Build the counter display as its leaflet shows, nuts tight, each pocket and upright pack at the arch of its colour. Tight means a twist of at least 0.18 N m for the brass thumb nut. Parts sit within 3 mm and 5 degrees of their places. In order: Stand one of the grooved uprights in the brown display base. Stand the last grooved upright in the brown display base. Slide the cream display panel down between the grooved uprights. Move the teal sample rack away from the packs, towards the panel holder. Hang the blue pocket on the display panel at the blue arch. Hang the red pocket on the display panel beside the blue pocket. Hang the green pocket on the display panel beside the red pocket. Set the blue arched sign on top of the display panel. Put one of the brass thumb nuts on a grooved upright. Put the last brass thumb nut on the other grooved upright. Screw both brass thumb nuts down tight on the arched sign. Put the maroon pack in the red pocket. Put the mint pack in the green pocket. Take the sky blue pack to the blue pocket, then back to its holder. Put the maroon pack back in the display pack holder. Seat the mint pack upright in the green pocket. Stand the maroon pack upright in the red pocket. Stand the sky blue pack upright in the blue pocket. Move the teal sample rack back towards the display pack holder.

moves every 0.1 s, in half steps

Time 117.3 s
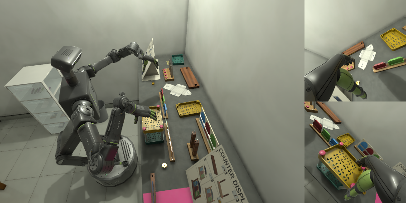C544 R478683396500600500594500534096t515488623i521606624m504606625r487607622l472604602e431671324 L486671514500600499406499465096t515512623i521394624m504394625r487393622l472396602e410655550

R497498500 L497498500
R497494500 L496494502
R497482503e501486501 L497482503e500484500
R497466503e500468500 L499466501e500468500
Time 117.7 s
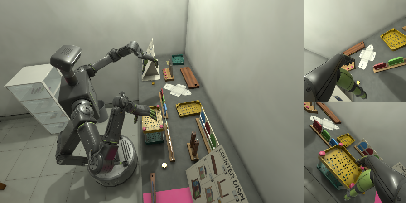C544 R478681396500600500594500534096t515488623i521606624m504606625r487607622l472604602e432670325 L486668514500600499406499465096t515512623i521394624m504394625r487393622l472396602e410654550

R499452501e500456500 L499452501e500454500
R497444500e507456504 L496446502e501450499
R496446502e509460505 L496446502e501454499
R496454502e504462504 L497454500e501458499
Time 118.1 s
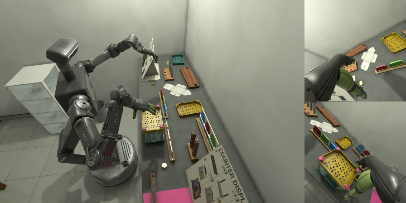C544 R477668396500600500594500534096t515488623i521606624m504606625r487607622l472604602e433659325 L486656514500600499406499465096t515512623i521394624m504394625r487393622l472396602e410641550

R499456501e501460501 L497456500e501458499
R499454501e501458501 L497456500e500458500
R496454502e500456500 L497456500e500458500
R496458502e499456499 L497458503e500460500
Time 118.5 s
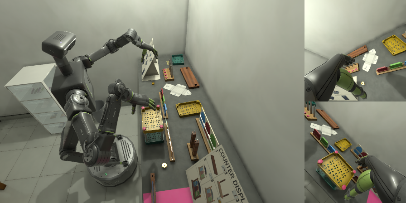C544 R478660396500600500594500534096t515488623i521606624m504606625r487607622l472604602e433651325 L486647514500600499406499465096t515512623i521394624m504394625r487393622l472396602e410634550

R497468500e493460496 L497468503e499468501
R497482500e491470495 L496482502e499480501
Le497490503
R496498502
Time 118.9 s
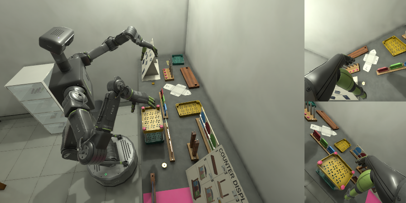C544 R478657396500600500594500534096t515488623i521606624m504606625r487607622l472604602e431644324 L486645514499600499406499465096t515512623i521394624m504394625r487393622l472396602e409629550

hold
hold
hold
Lm500503500
Li498500500m500520498r500513502l500503502
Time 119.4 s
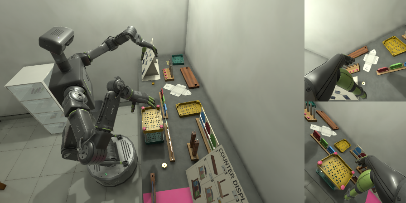C544 R478657396500600500594500534096t515488623i521606624m504606625r487607622l472604602e431644324 L486644514500600499406499465096t515512623i521394624m504396625r487393622l472396602e409628550

Li496500500m500547483r500546492l502524507
Li495500500m502556459r502562468l506556494
Lm502541454r503551450l507562465
Li498500500m502517466r502523453l505539452
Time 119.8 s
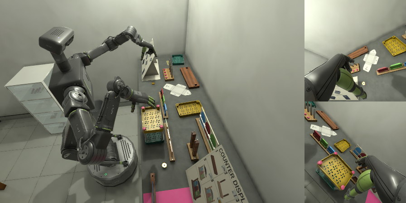C544 R478657396500600500594500534096t515488623i521606624m504606625r487607622l472604602e431644324 L486644514500600499406499465071t515512623i516396624m506455583r490459584l478459586e409628550

Lr501505474l501511465
Ll500498486
Lr500499497l501500496
Rm500497500 Lm500500499l501500498
Ri498500500m500480498r500487501l500497502 Ll500500498
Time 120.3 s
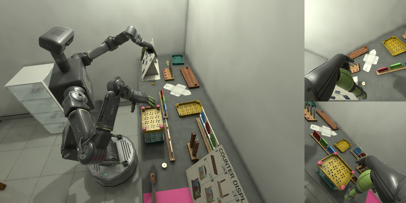C544 R478657396500600500594500534096t515488623i521606624m504606625r487607622l472604602e431644324 L486644514500600499406499465072t515512623i516395624m506456575r490460567l479461561e409628550

Ri496500500m501453483r500460494l502476507 Ll500500499
Ri495500500m502444459r502439468l506444494
Rm502459454r503448451l507438465
Ri498500500m502483466r502474452l505460454
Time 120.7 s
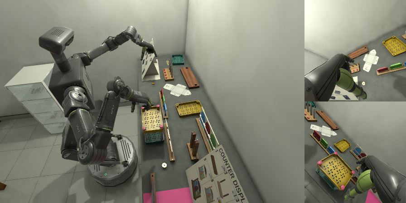C544 R478657396500600500594500534073t515488623i516605624m505547589r489546594l477550598e431644324 L486644514500600499406499465072t515512623i516395624m506456574r490459566l479461560e409628550

Rr501494473l502489463
Rm500499495l500500487
Rl501500497
Rr500500499l501500498 B503497498
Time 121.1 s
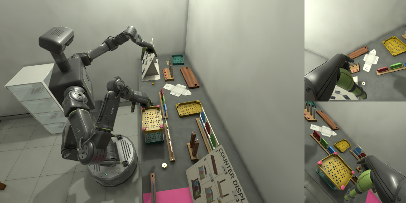C544 R478657396500600500594500534072t515488623i516605624m506543574r490540567l479538562e431644324 L486644514500600499406499465072t515512623i516395624m506456574r490459566l479461560e409628550

Rl501500498 B509490493
B517481487
Rl500501499 B525473481
B531465476
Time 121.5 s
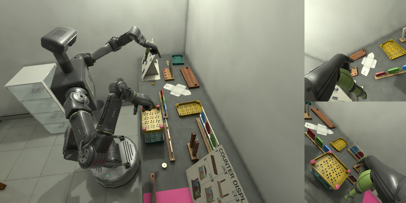C544 R484656388501600500595500530072t515488623i516605624m506543574r490540566l479538561e436645317 L496644506500600499405500469072t515512623i516395624m506456574r490459566l479461560e422628544

B536459472
B540454469
B541452467
B542451466
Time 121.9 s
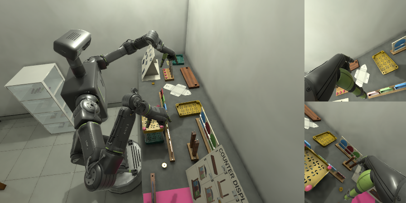C544 R502657363500600500598500521072t515488623i516605624m506543574r490540566l479539560e446645298 L525645480499600499403499478072t515512623i516395624m506456574r490459566l479461560e454628525

B540454468
B538457470
B535461473
B529467477
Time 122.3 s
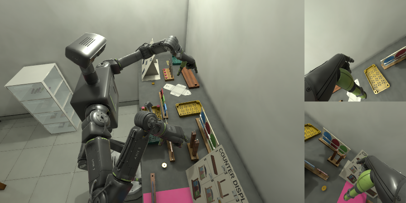C544 R517657337500600500599500512072t515488623i516605624m506543574r490540566l479539560e455644278 L551644451499600500401499487072t515512623i516395624m506456574r490459566l479461560e483628503

B523474482
B515483488
B507492495
hold
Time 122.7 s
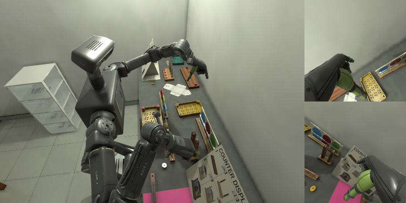C544 R522657325500600500600500508072t515488623i516605624m506543574r490540566l479539560e458644269 L561644438499600500400499491072t515512623i516395624m506456574r490459566l479461560e495628494

hold
hold
hold
hold
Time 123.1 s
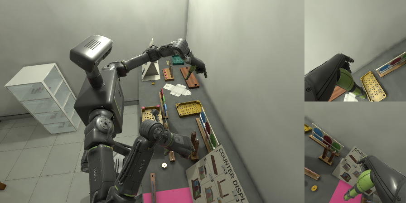C544 R521657327500600500600500508072t515488623i516605624m506543574r490540566l479539560e458645269 L559644440499600499400499490072t515512623i516395624m506456574r490459566l479461560e495628493

hold
hold
hold
hold
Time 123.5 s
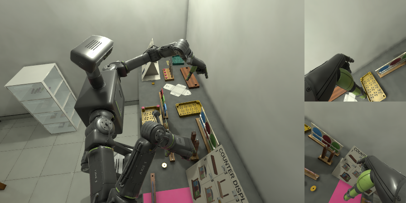C544 R522657326500600500600500508072t515488623i516605624m506543574r490540566l479539560e458644269 L560644439499600500400499490072t515512623i516395624m506456574r490459566l479461560e495628493

R500500503500494500500t500502501i500498501 L496502496500506500500t500498501i500502501
R507502501500488500500t500512501i499489501 L495508485500512500500t500488501i500511501
R511504500500480500500i499489501 L492514470500520500500
R517506502500472500500t500513501i500486501 L491520461500528500500t500487501i499514501
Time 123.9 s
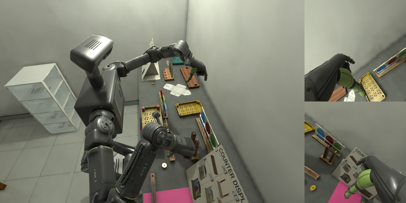C544 R523658326500600500598500517059t515496625i515596625m506543574r490540566l479539560e457644269 L559646435499600500400499499059t515504625i516404625m506456574r490459566l479461560e496630493

R520508502499468499500i500487500 L489524456500532500500i499513500
R521510504500464497500t500505498i500487500 L489526454499534499500t500495498i500513500
R521508504501464499500t500509500i500489500 L489526451499536499500t500491500i500511500
R521508504500464500500t500511500i500488500 L486526451500536500500t500489500i500512500
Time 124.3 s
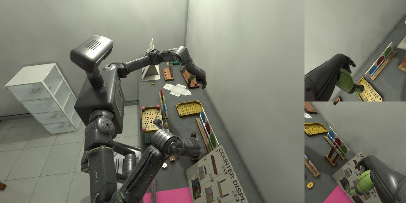C544 R529661327500600500589500545039t515508625i515580625m506543574r490540566l479539560e459649270 L557653423500600500404500528039t515492625i515420625m506456574r490459566l479461560e498635489

R521508504499462499500t500512500i500490500 L487526449500536500500t500488500i500510500
R521510504499462499500t500509500i500495500 L489528451497536500500t500491500i500505500
R520510502500464500500t500509500i500497500 L489526454497536500500t500491500i500503500
R520508502500464500500t500501499i500494499r500500499l500500499 L487526452500536500500t500499499i500505499l500500499
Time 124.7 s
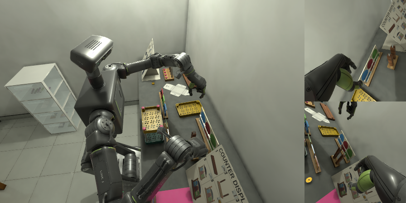C544 R533663327500600500575500566025t515518625i515573626m506543574r490540566l479539560e464653273 L555659413499600499413500550025t515482625i515427625m506457574r490459566l479461560e499639486

R521508504499464499500t501510498i502485497m500500498r500501498l500500498 L486526451500536500500t501490498i502515497m500500498r500500498l500500498
R521508504499464499500t500502499i500497499m500501500r500501500l500500499 L487526452500536500500t500498500i500503500m500499500r500501500l501500500
R521508504499464499500t501513498i501491498m500500498r500500499l500500499 L487524452499536499500t501487498i501509498m500500498r500500498l501500499e509512473
R521508504499464499500t499499501i498508502m500500501r500500501l500500501 L489526451497536500500t499501501i498492502m500500501r500500501l500500501
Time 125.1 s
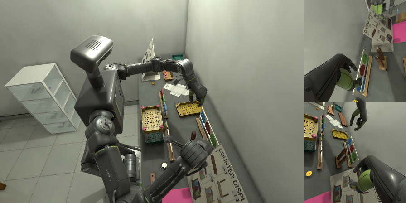C544 R539665327501600499555500584014t516525623i516564624m506544573r490541565l478539559e472657277 L553665402500600500430500572014t516475624i516435625m506456573r490460565l479461559e501643481

R521510504500462500500m500500501 L489526451497536500500i499494501m500500501
R520510502500464500500 L487526452500534500500l500500501
R520508502499464499500i500503500 L486526451500536500500
R521508504499462499500 L486526451500536500500
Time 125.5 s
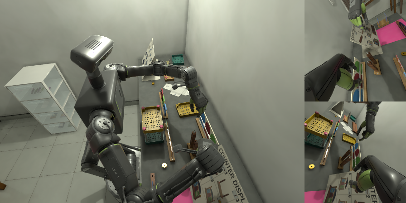C544 R544668327501600499529501596018t515523624i515570626m506544574r490540566l478539560e480659283 L551671391499600500452500588019t515477624i515430626m506456574r490460566l479461560e503646473

R521508504499462499500 L487524452499536499500
R521508504499464499500e537490527 L487524452499536499500
R518508504499466499500e533480520 L489524454499534499500
R517506502500470500500e529474516 L489522459500530500500
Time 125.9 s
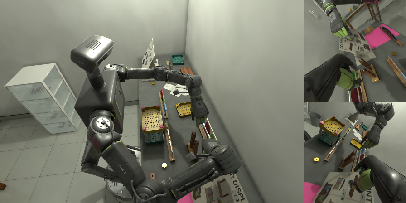C544 R549671327502600499502501600019t515523624i515570625m506544574r490540566l478539560e488657289 L549677380499600499478501598019t515477624i515429626m506456574r490460566l479461560e504649462

R511504503500478500500e524480515 L489516471500522500500
R506502503499486499500e516486510 L492508482499514499500
R502500504499492499500 L496502493499508499500
L497498500500502500500
